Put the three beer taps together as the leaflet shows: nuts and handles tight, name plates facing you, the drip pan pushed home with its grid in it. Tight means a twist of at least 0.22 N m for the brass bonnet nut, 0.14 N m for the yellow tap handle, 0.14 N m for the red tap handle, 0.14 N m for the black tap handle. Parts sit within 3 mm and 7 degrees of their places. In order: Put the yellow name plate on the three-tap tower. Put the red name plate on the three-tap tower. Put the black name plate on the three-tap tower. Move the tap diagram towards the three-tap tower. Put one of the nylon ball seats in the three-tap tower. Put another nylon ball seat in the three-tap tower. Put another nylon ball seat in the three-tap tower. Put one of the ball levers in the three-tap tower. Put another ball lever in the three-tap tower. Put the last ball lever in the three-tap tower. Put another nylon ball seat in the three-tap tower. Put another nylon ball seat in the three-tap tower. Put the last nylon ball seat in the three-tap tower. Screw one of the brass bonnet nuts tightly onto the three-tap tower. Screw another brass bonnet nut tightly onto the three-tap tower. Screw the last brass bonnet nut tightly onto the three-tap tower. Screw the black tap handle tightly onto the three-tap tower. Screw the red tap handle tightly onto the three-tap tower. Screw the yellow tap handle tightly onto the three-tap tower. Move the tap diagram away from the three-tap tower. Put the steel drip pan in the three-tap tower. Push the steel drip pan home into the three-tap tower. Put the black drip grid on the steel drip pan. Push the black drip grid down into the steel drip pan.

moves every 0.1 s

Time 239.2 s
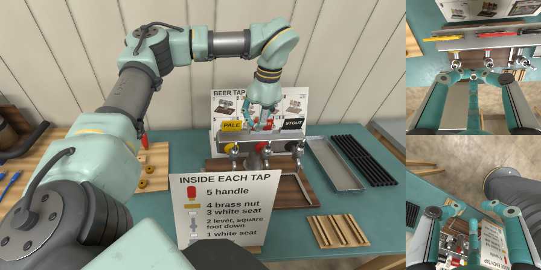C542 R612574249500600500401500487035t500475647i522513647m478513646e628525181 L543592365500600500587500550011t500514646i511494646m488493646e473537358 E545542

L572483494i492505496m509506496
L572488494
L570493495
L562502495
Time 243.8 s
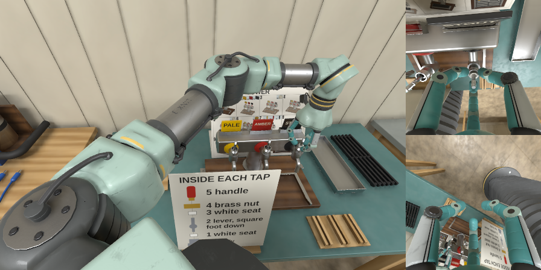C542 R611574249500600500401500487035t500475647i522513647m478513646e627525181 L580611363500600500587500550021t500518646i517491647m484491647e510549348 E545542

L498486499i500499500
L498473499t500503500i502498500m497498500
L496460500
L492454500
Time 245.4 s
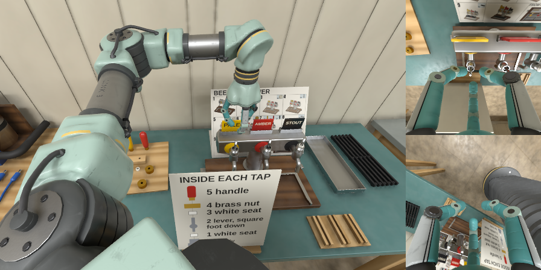C542 R612574249500600500401500487035t500475647i522513647m478513646e628525181 L527594366501600501583499555027t500522646i519489647m481489647e456539359 E545542

L427517503499497501500
L427519503500497501500
L428519503
L428520503500497500500
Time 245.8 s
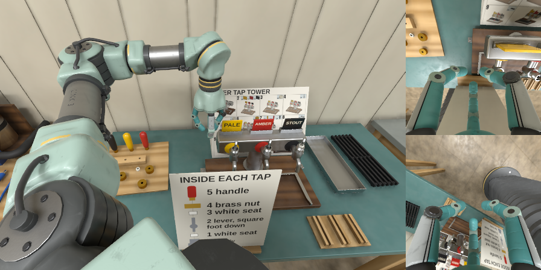C542 R612574249500600500401500487035t500475647i522513647m478513646e628525181 L501601367500600500581500558027t500522646i519489647m481489647e434545355 E545542

L428521503
L429522503500497500500
L429523503500497501500
L430524503500497501500
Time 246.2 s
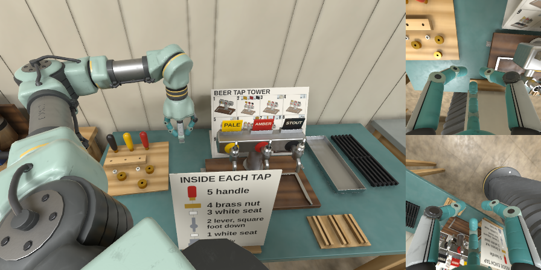C542 R612574249500600500401500487035t500475647i522513647m478513646e628525181 L479608368500600500579500561027t500522646i519489647m481489647e415551345 E545542

L430524503500497501500
L430525503
L430525503500497500500
L430526503
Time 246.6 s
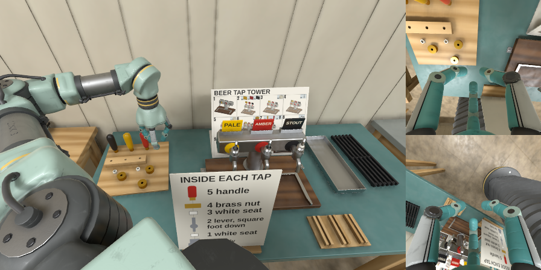C542 R612574249500600500401500487035t500475647i522513647m478513646e628525181 L457617370500600500578500563027t500522646i519489647m481489647e399556333 E545542

L431527503500497500500e467511461
L432528503e471512462
L432530502501497501500
L433531502501497501500
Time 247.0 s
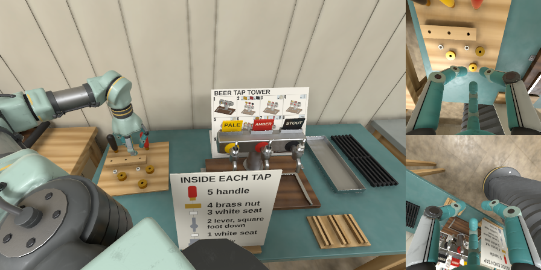C542 R612574249500600500401500487035t500475647i522513647m478513646e628525181 L436627371500600500576500565027t500522646i519489647m481489647e389560320 E545542

L433533502501497501500
L435534502500497500500
L440536502
L447538502500498500500e494510487
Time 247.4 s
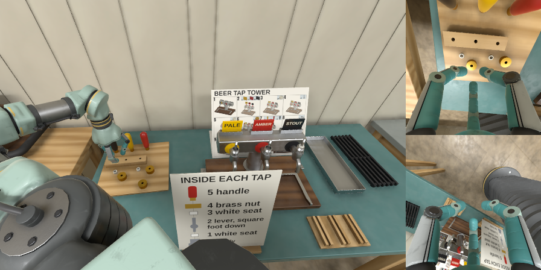C542 R612575249500600500401500487035t500475647i522513647m478513646e629525181 L416638372501600499574500568027t500522646i519489647m481489647e385562312 E545542

L462537501e498512494
L478533500
L491522499
L497511499
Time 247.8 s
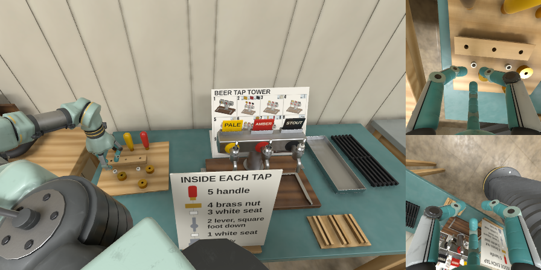C542 R612574249500600500401500487035t500475647i522513647m478513646e629525181 L408648372500600499573500568027t500522646i519489647m481489647e384564311 E545542

hold
hold
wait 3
L501499499
L502498498
